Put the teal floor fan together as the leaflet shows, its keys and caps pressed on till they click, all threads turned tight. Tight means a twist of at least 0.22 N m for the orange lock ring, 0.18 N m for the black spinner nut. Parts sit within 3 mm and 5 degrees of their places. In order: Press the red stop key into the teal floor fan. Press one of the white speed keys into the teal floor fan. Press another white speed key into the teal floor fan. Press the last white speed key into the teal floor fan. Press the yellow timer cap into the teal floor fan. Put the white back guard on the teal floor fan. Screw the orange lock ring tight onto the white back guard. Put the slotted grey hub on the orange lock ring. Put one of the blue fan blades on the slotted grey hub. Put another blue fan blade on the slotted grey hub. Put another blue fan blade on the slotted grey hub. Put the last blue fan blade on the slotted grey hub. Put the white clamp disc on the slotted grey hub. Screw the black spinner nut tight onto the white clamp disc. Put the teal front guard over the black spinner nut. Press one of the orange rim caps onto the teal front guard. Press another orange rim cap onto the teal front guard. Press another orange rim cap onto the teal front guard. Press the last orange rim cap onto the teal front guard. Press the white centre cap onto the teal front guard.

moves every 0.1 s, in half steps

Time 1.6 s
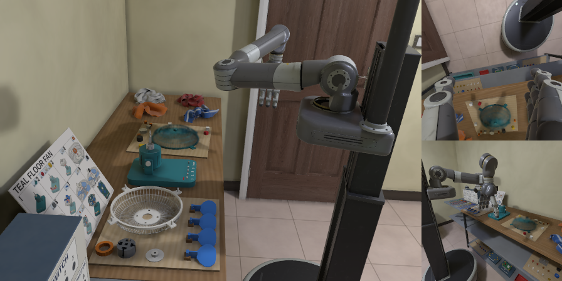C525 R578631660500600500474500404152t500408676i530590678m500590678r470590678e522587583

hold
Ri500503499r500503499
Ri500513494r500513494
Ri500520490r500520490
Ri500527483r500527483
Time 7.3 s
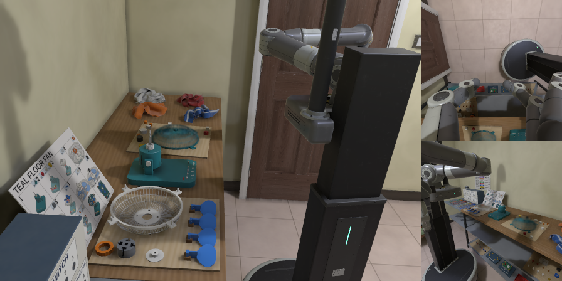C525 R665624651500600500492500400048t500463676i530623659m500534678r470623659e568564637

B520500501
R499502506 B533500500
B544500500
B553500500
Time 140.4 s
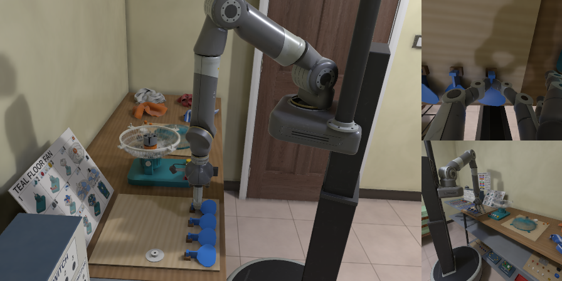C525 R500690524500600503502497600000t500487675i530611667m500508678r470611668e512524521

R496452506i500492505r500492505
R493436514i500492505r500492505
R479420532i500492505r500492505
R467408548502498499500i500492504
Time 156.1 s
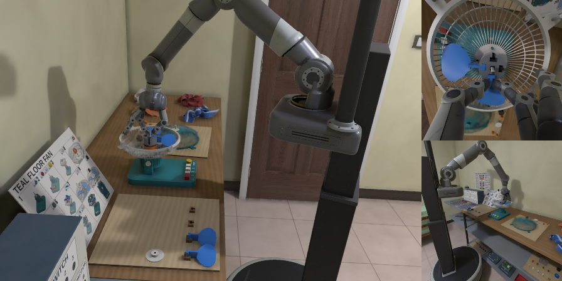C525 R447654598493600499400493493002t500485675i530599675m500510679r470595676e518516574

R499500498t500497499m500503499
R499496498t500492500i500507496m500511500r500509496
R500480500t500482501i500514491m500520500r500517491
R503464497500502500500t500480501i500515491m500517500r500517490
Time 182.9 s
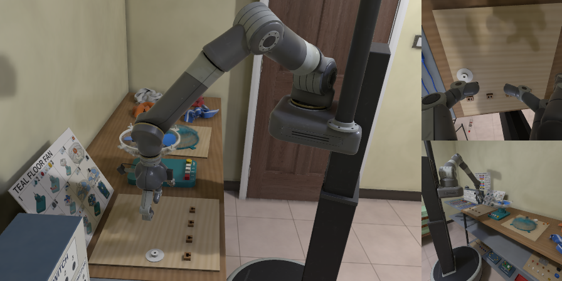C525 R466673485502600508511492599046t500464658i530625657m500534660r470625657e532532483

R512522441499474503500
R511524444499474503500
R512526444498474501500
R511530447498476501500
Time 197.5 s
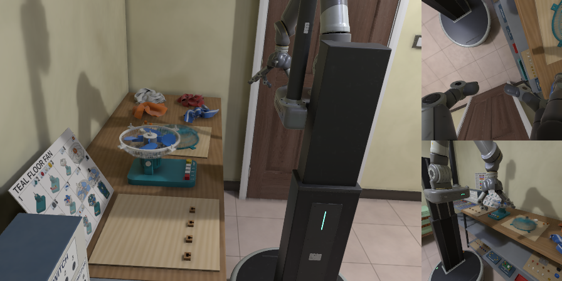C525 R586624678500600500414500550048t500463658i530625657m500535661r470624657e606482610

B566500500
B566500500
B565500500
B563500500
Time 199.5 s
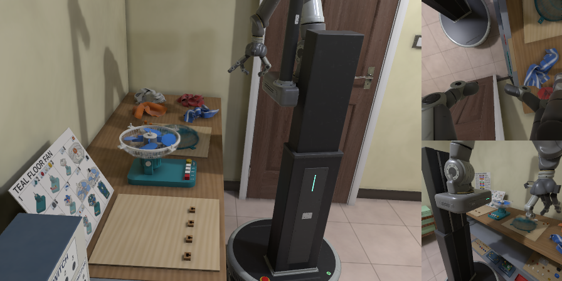C525 R562624731500600500405500530048t500463658i530625657m500535661r470624657e597482673

B508501566
R498500500 B508501571
B508501574
B509501577
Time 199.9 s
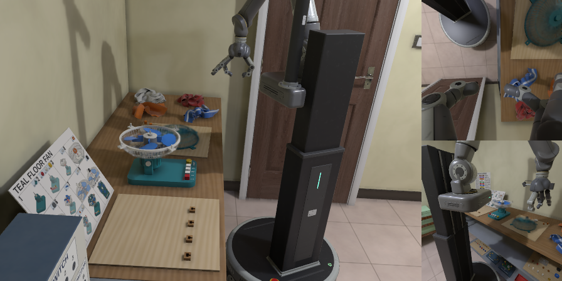C525 R539624719500600500400500508048t500463658i530625657m500535661r470624657e586482671

B510501579
R500500500 B509501579
B509501580
B509501580
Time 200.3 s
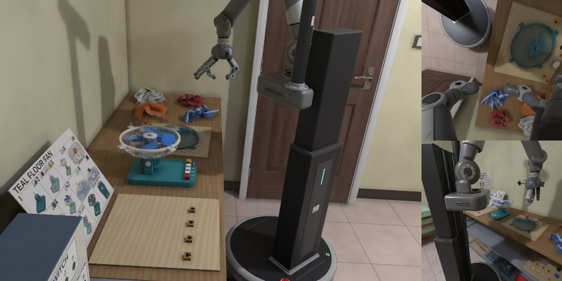C525 R517624701500600500401500483048t500463658i530625657m500535661r470624657e575482666

B509501578
B509501575
B508501572
B508501568
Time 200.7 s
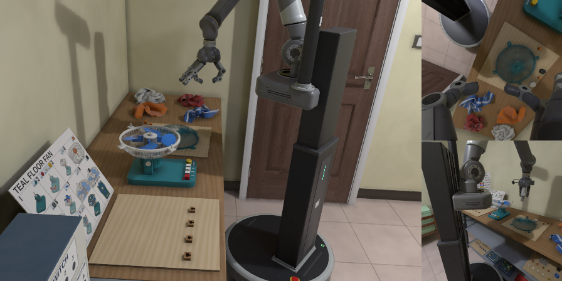C525 R502624681500600500408500461048t500463658i530625657m500535661r470624657e566482659

B507501563
B506501557
R501500502 B506501551
B505501544
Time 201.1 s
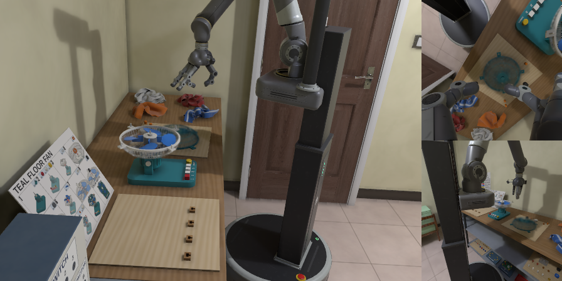C525 R494624663500600500416500446048t500463658i530625657m500535661r470624657e560482653

B504501537
B503501530
R501498502 B502501522
B502500514
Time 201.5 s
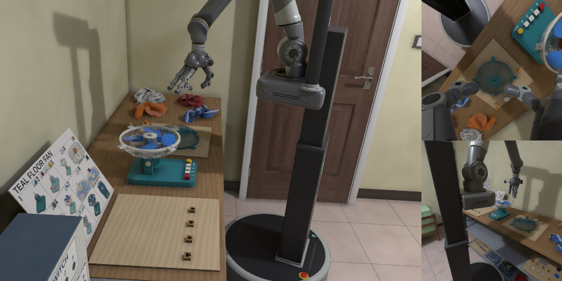C525 R491624654500600500421500439048t500463658i530625657m500535661r470624657e558482649

R501500502
hold
R501500502
hold
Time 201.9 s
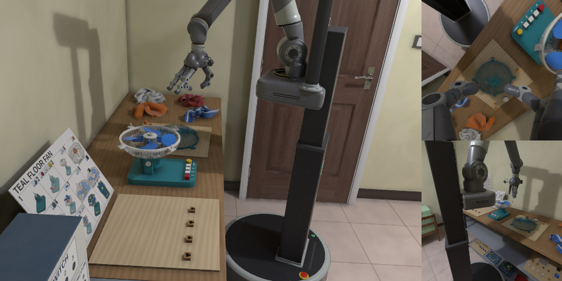C525 R491624654500600500421500438048t500463658i530625657m500535661r470624657e558482649

hold
hold
R488512503500498500500
R472526506500494500500
R453544509498490501500
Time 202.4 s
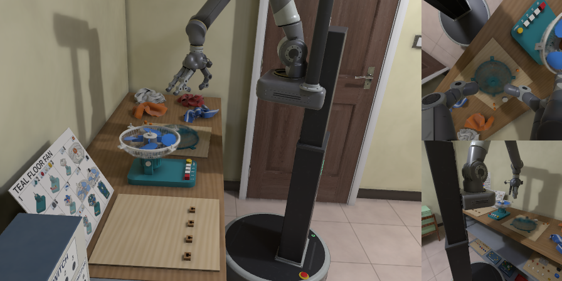C525 R489625655500600500422500437048t500463658i530625657m500535661r470624657e554484649

R439556511499488503500
R425568515499484503500
R415578518497482504500
R412582519497482504500
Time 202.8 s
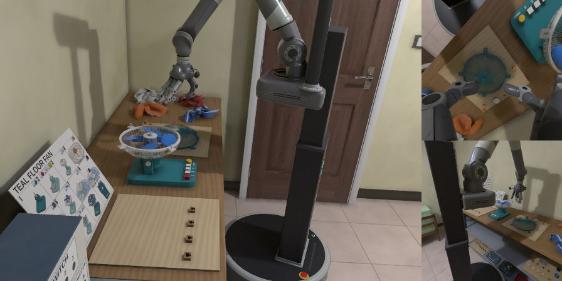C525 R472641658500600498430499428048t500463658i530625657m500535661r470624657e534495654

R410582520497482504500
R411582517498482505500
R411582517498480505500
R410582520498480505500
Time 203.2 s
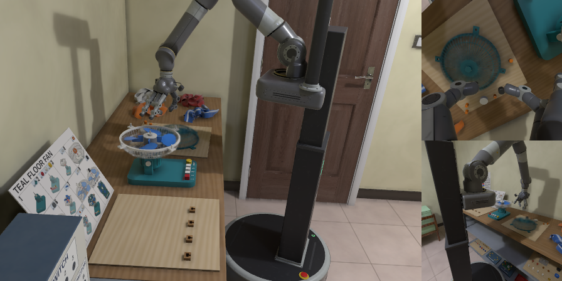C525 R452660662499600496442497419048t500463658i530625657m500535661r470624657e516515660

R410582520498482505500
R411582517498482505500
R414578518497482504500
R424570516499484503500
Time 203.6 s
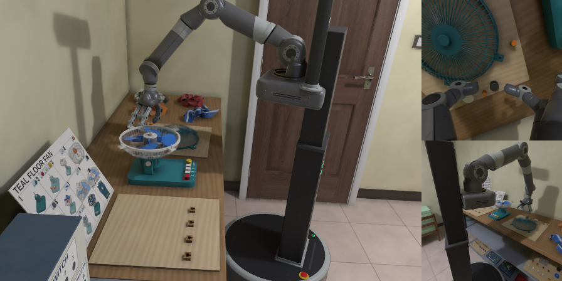C525 R432678666499600494454494412048t500463658i530625657m500535661r470624657e503539666

R435560513500486504500
R451542509500490504500
R468528508500494504500
R482514504
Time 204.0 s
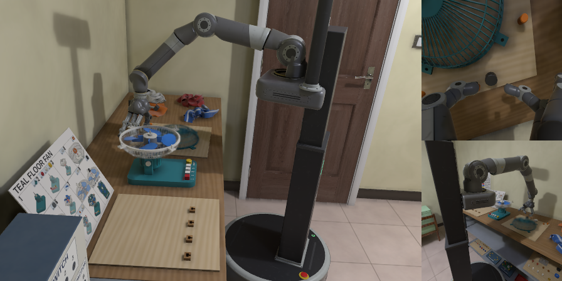C525 R422687668499600494460494408048t500463658i530625657m500535661r470624657e498556667

hold
hold
hold
R504518498t500504500m500496500
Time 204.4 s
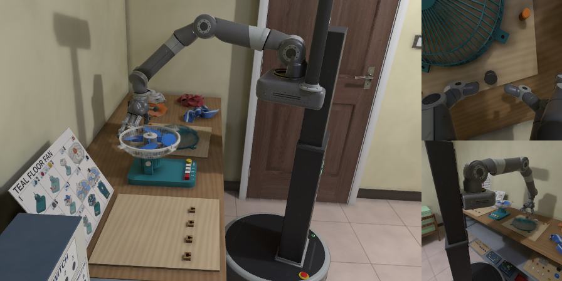C525 R421689668497600494461493408048t500463658i530625657m500535661r470624657e498556667

R505536497m500495500
R504540498
R500532500t500503500
R500524500t500504499i500499501m500497499
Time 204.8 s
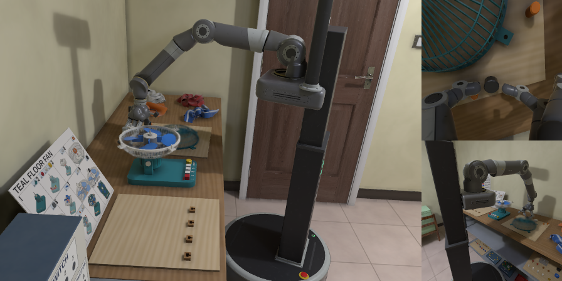C525 R421696668498600494461493408040t500467658i530625657m500530660r470624657e497562667

R500514500t500502500i500501500m500499500
hold
R500502500
R500500500
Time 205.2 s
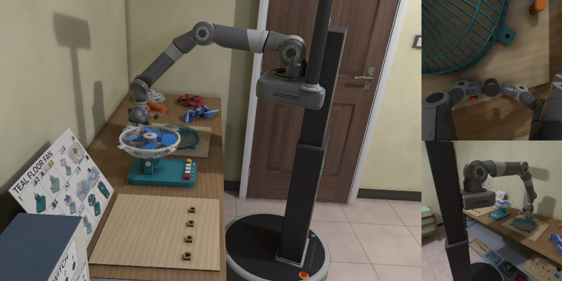C525 R421698668497600494461493408037t500469658i530625657m500529660r470624657e497564667

hold
Rt500504500m500495500
Rt500511500m500489500
Rt500502499i500499500m500497499
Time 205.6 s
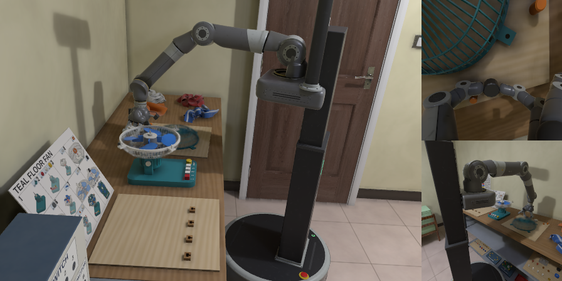C525 R421698668497600494461493408027t500474659i530624658m500524661r470624657e497564667

Rt500498499i500500499m500499499
Rt500499498i500500499m500495497r500499501
Rt500503498i500499501m500491497r500495504
Rt500506497i500496503m500490496r500492507
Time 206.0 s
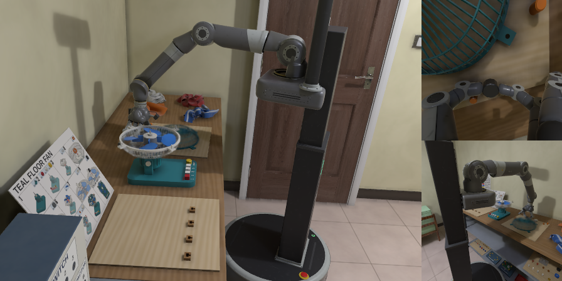C525 R421698668497600494461493408027t500472657i530618663m500522659r470621660e497564667

Ri500494505m500492497r500493506
Rt500507498i500493505m500492497r500492506
Ri500496503r500491506
Ri500497502r500493505
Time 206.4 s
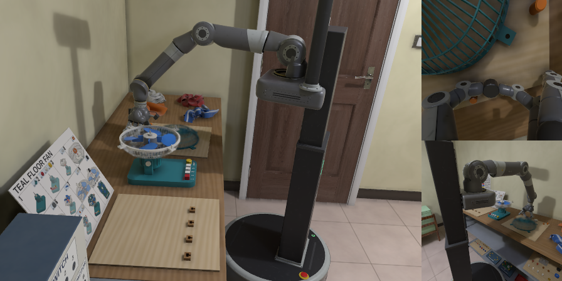C525 R421698668497600494461493408025t500473657i530611669m500522659r470611668e497564667

R500498500i500496502m500491497r500492505
R500486500i500498501r500492505
R500472500500498500500i500497502r500494503
R503452496500494500500i500494503r500495502
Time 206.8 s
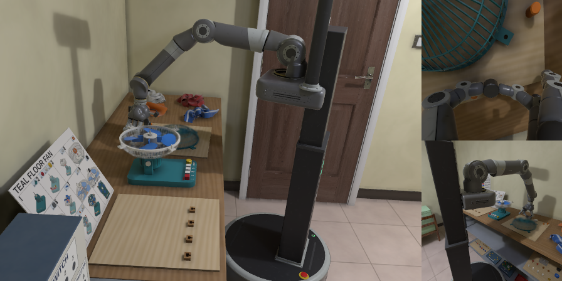C525 R422694668497600494462493408025t500473657i530607671m500522660r470602673e498561667

R504432489500486500500i500495503r500496502
R507408477499468498500r500495502
R513392465499450498500i500497502r500495502
R514388460500440500500
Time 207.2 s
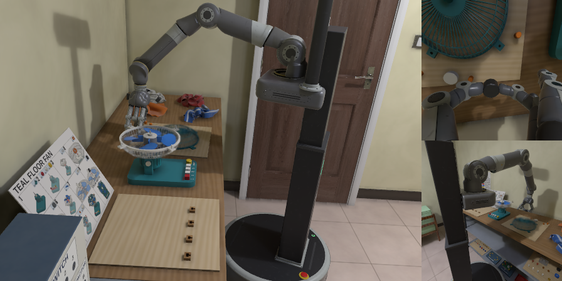C525 R423673662498600493490493401025t500473657i530601674m500522660r470596675e501545667

R516390455499434498500i500499500r500497501e526422485
R517392448501430497500e525430482
R518398439501428497500e527436483
R525412426499424498500i500497501
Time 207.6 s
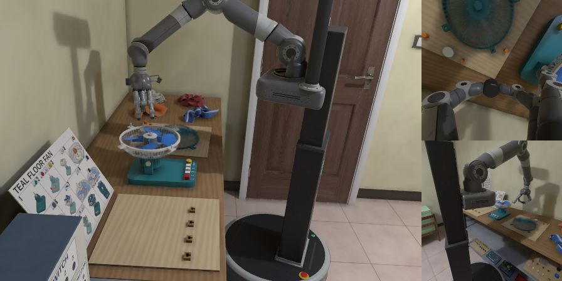C525 R428650649502600494543494410025t500473657i530601674m500522660r470594676e507528664

R531430410499422498500
R534454398501422497500i500496502m500491496
R536474388501426497500i500496502
R539490385500430500500
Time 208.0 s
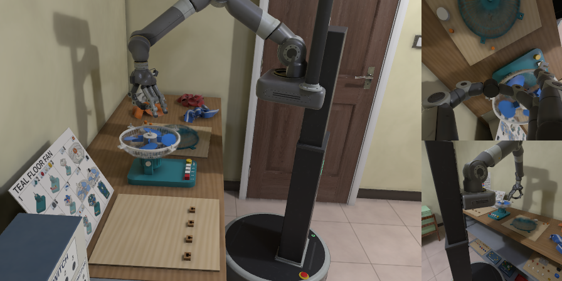C525 R435641626505600497586494449025t500473657i530596676m500522660r470594676e511520657

R539496385500432500500
R540500386499432498500
R538500387499434498500
R533500401500444500500
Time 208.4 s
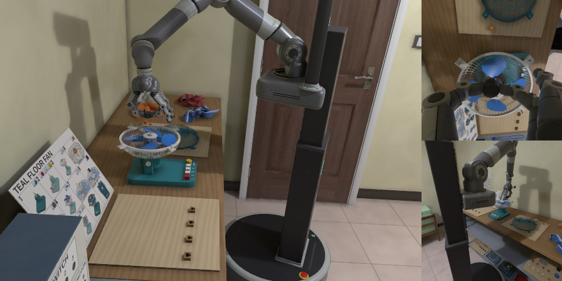C525 R444641601506600500600494499025t500473657i530595677m500522660r470594676e511520648

R528500418500454500500
R521500441498464501500
R514500460498476501500
R507498481500488500500
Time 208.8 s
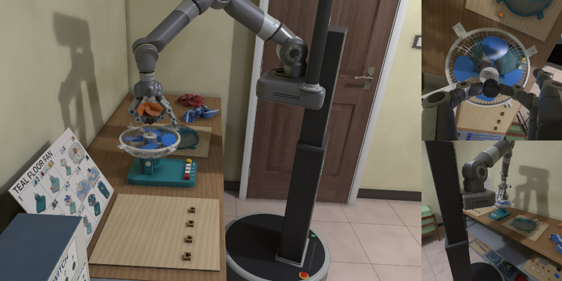C525 R448641590506600501597494523025t500473657i530595677m500522660r470594676e510520641

hold
hold
hold
R500522500
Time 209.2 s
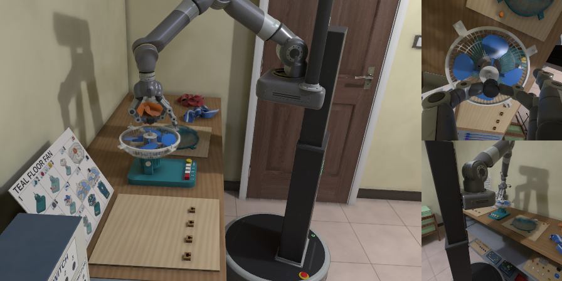C525 R448641590506600501597494523025t500473657i530595677m500522660r470594676e510520641

R499542498498500501500
R499540498
R498526501
R501516502
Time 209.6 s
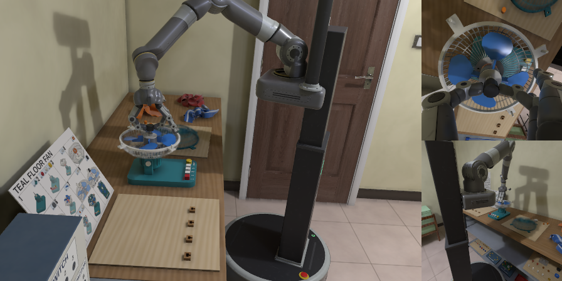C525 R448649589506600501597494524025t500473657i530595677m500522660r470594676e508525640

R501512502
R500508500
R500506500
R500506500
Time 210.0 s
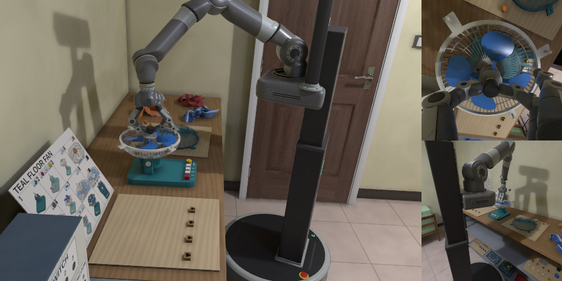C525 R448651589506600501597494524025t500473657i530595677m500522660r470594676e507526640

R501506502
hold
hold
R500500500500526500500m500489495
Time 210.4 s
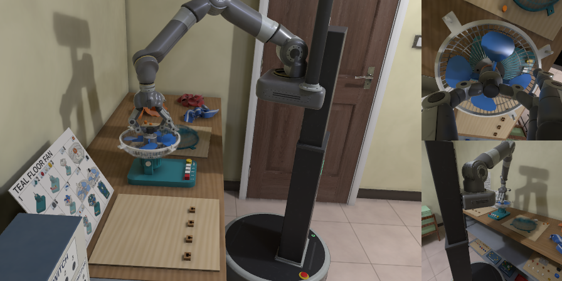C525 R448652589506600500598494521025t500473657i530595677m500522660r470594676e507526640

R502500499500554500500t500506498
R502500499500578500500
R502500499500594500500m500489495
R499500498500600500500
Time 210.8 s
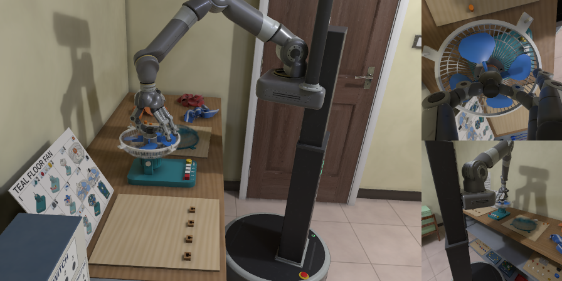C525 R448652589505600497591494459025t500473657i530595677m500521659r470594676e508524638

R499500498500602500500
R499500498499602498500
R500500500499602498500
R500500500500602500500
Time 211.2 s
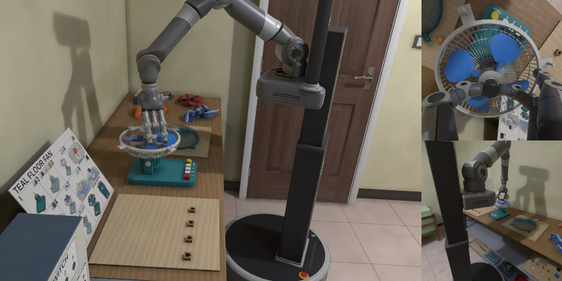C525 R448652589502600494534494406025t500473657i530595677m500522659r470594676e511521634

R500500500500604500500e521482459
R500500500500606500500
R500500500500606500500
R500500500500606500500
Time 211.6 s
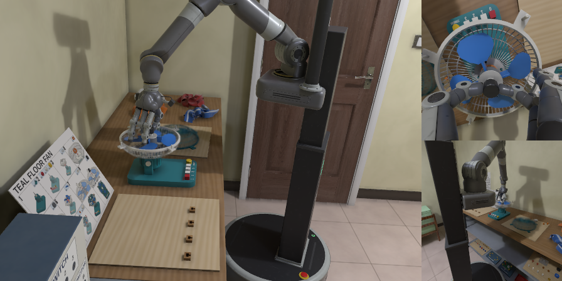C525 R447652589497600495454494412025t500473657i530595677m500522659r470594676e515517624

R498500501500608500500
R498500501500606500500
R498500501500606500500
R499500503500606500500
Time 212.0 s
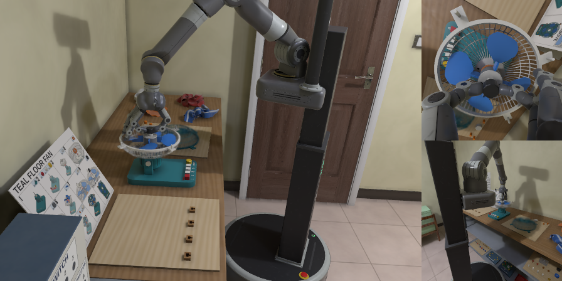C525 R447652589495600498403494475025t500473657i530595677m500521659r470594676e520516614

R501500502500606500500
R501500502500606500500
R501500502500606500500
R501500502500606500500
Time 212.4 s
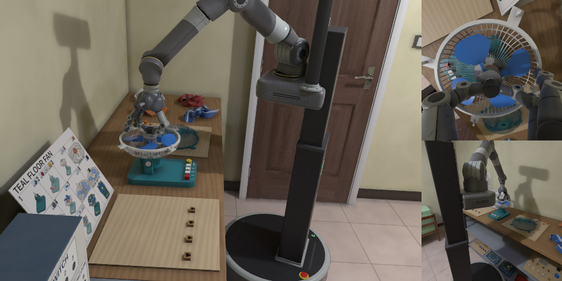C525 R447652589495600502411495545025t500473657i530595677m500521659r470594676e524519603

R501500502500608500500
R501500502502606499500e517528448
R501500502503606501500
R503500501501606502500
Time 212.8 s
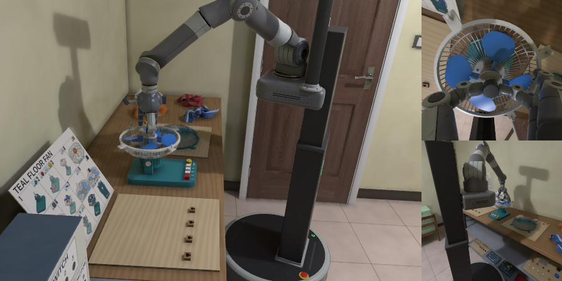C525 R447652590499600506485494599025t500473657i530595677m500522659r470594676e527524592

R503500501500606500500
R503500501500606500500
R503502501500606500500
R502500499500606500500
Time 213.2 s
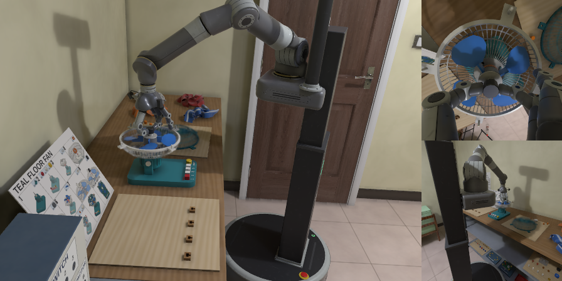C525 R448652590504600504563495578025t500473657i530595677m500521659r470594676e529531585

R502500499500606500500
R502500499500606500500
R502500499500606500500
R502500499500590500500
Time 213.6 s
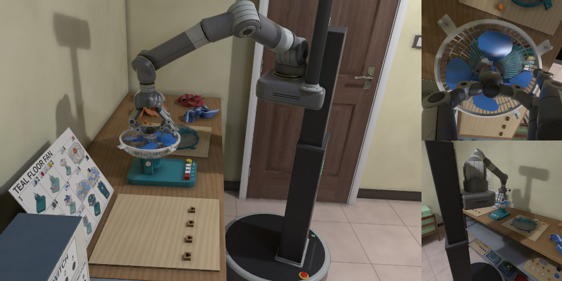C525 R448652589505600500600495508025t500473657i530595677m500521659r470594676e531537579

R500500500500568500500
R500500500500540500500
hold
R500500500499502498500
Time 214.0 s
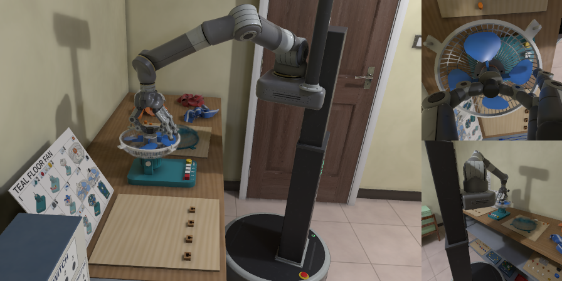C525 R448652589505600498598495483025t500473657i530595677m500521659r470594676e532540577

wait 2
R500498500m500490495
Rt500503499m500495498
Rt500499500m500500501
R500498500500496500500t500498500m500501500
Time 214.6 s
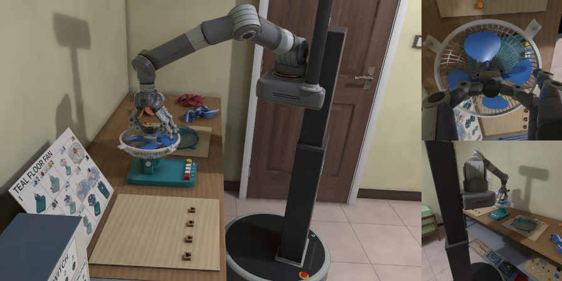C525 R448652589506600498598494482026t500473658i530595677m500522660r470594676e532540577

R501500502500476500500t500497500m500502500
R501502502500450500500t500496500m500503499
R501502502500422500500t500493501i500511494m500508499r500511494e493484514
R499500503501402502500t500495500i500517491m500507500r500517491
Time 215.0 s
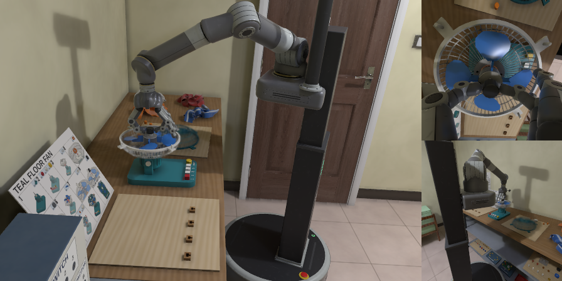C525 R448652589506600500598494520035t500468658i530597676m500526660r470596675e531537579

R499498503501394502500t500498500i500519489r500522487
R501498502500392500500i500516489r500517489
R498500501500394500500t500501500i500512491r500512491
R497500499500394500500i500509492r500508494
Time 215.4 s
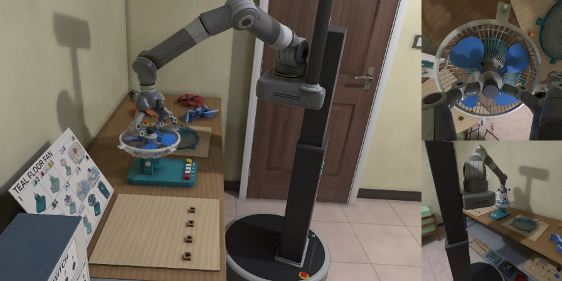C525 R447652590503600504551495586041t500466657i530619662m500531660r470619661e529530585

R500498500500394500500i500506495r500505496
R500498500500394500500
R500500500500394500500i500504496
R498500501498394501500i500502498r500502498
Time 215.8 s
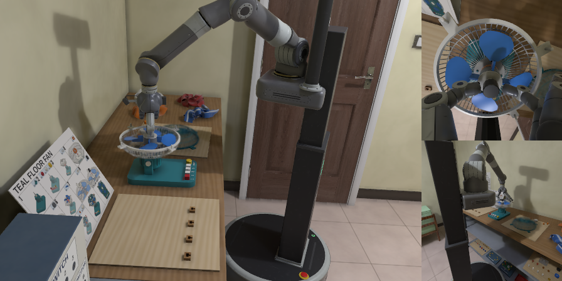C525 R447652590499600506481494598041t500467658i530623658m500531660r470623659e527524593

R498498501498394501500
R500498500500394500500i500503497
R501500497500396500500
R501500497500394500500e485484544
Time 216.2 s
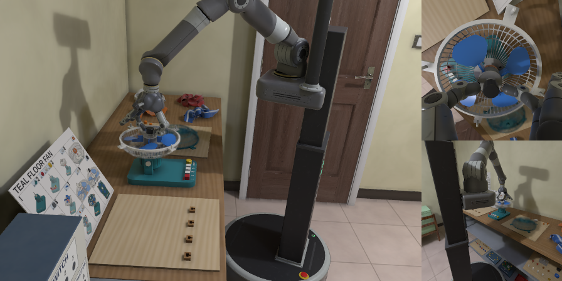C525 R447652589495600503410494543041t500467658i530622659m500531660r470623659e524519603

R500498500498394501500
R501498502498396501500
R501500502500394500500i500504496
R502500499500394500500
